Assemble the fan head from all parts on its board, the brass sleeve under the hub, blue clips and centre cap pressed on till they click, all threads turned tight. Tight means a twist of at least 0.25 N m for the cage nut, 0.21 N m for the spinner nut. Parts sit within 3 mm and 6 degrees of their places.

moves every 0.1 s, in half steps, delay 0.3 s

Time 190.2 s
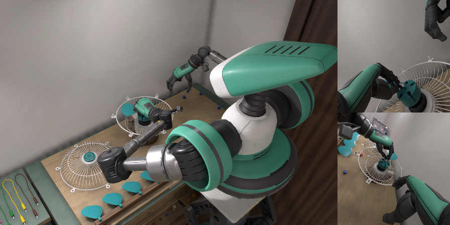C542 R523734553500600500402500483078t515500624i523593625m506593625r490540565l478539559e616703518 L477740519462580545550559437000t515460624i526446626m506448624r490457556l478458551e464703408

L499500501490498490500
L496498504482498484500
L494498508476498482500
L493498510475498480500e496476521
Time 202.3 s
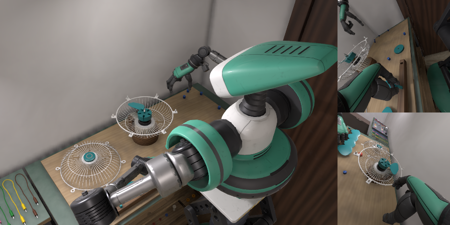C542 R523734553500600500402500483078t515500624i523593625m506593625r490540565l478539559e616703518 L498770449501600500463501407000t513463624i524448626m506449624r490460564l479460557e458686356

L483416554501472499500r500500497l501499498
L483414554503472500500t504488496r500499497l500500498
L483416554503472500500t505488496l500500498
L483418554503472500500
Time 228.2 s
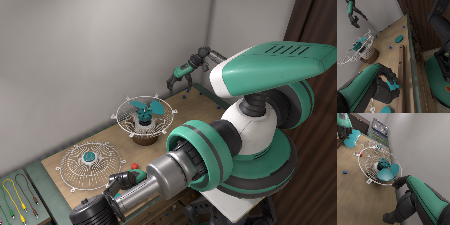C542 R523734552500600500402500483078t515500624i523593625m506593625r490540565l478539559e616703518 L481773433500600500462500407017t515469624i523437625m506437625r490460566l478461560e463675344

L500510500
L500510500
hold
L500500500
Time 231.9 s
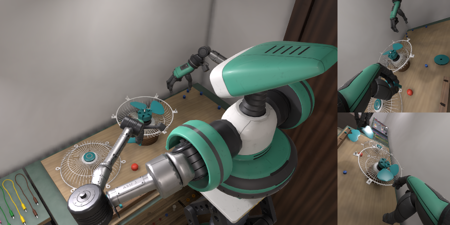C542 R523734552500600500402500483078t515500624i523593625m506593625r490540565l478539559e616703518 L478730466500600504507504400000t515460624i524445626m506448624r490459556l478459551e457682357

L496498600504474501500t503486495m500504498
L496506600504474501500t503485495i497512495
L494514599503474503500
L494522596503474503500
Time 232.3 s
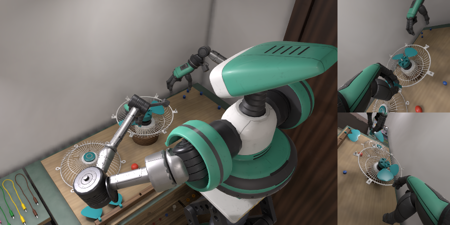C542 R523734553500600500402500483078t515500624i523593625m506593625r490540565l478539559e616703518 L477724486498600505527506404000t515461624i524445625m506449624r490457556l478458551e455692381

L496530592503476503500
L496538583503478503500
L496536561503482503500e528506554
L497530534501490501500
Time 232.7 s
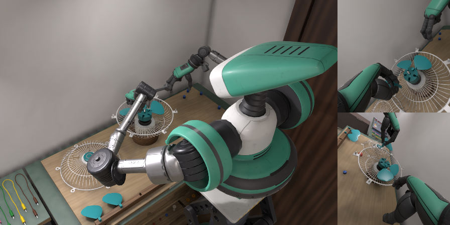C542 R523734553500600500402500483078t515500624i523593625m506593625r490540565l478539559e616703518 L476726508497600507546507411000t515460624i524445625m506449624r490457556l478458551e460698403

L497518514501496501500
Lt503488496m500503499
Lt503490497i497510496m500502500
hold
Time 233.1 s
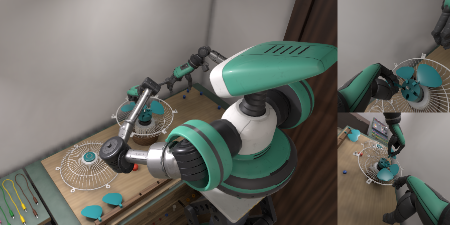C542 R523734553500600500402500483078t515500624i523593625m506593625r490540565l478539559e616703518 L475733522495600507557508418000t515460624i524445625m506449624r490457556l478458551e466699416

L500502500501500501500
L500504497506500506500m500501499
L503504494511500511500
L506506492516498518500
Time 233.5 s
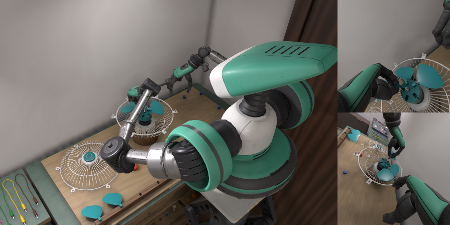C542 R523734552500600500402500483078t515500624i523593625m506593625r490540565l478539559e616703518 L475734522495600507557509418000t515461624i523445626m506449625r490457556l478458551e466700416

L506510489520498523500
L508512489524498524500
L508512489525498525500
L508512489524498527500
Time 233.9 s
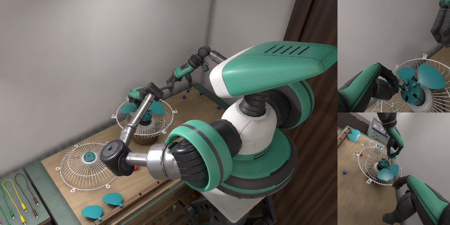C542 R523734553500600500402500483078t515500624i523593625m506593625r490540565l478539559e616703518 L475735521486598514556520420000t515461624i523445626m506449624r490457556l478458551e466702414

L507512490521500524500e504514482
L504514493516500518500
L503514494511500511500
L503514497506500506500
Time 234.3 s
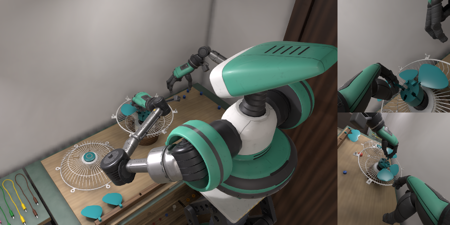C542 R523734553500600500402500483078t515500624i523593625m506593625r490540565l478539559e616703518 L476737520468590531552544426000t515461624i523445626m506449624r490457556l478458551e467707408

L500510497
L501506499
L503504497
L504502496
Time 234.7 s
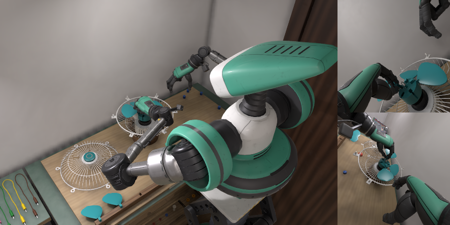C542 R523734553500600500402500483078t515500624i523593625m506593625r490540565l478539559e616703518 L477739519460583539547555431000t515461624i523445626m506449624r490457556l478458551e468709406

L503500497497498497500
L499500501490498490500
L494498506482498484500
L492498508477498480500
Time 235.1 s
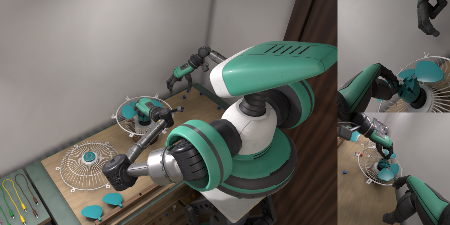C542 R523734553500600500402500483078t515500624i523593625m506593625r490540565l478539559e616703518 L477740518460583539547555431000t515461624i523445626m506449624r490457556l478458551e468709405

L490500510475498477500
L490500510475500477500
L490500510473502479500e496476530
L492502511476502482500
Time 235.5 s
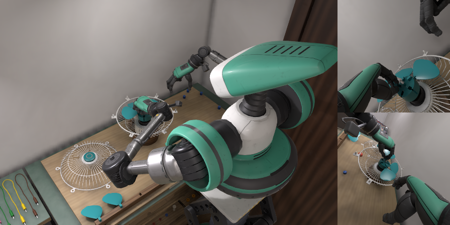C542 R523734552500600500402500483078t515500624i523593625m506593625r490540565l478539559e616703518 L477741519468590528553542426000t515461624i523445626m506449624r490457556l478458551e468708408

L493504510480502483500
L494504506487502487500
L496504504493500493500
hold
